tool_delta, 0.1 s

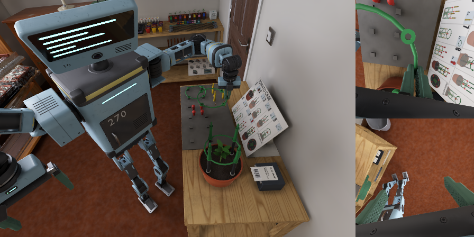R -348 414 153, 2 100 -2, -70 0 -72, 110. L 219 681 803, 0 100 1, 100 0 -7, 6. Base. Camera 973, -6 72 69, 100 9 0

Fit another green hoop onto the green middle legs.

R500500500 L460518470500500502495
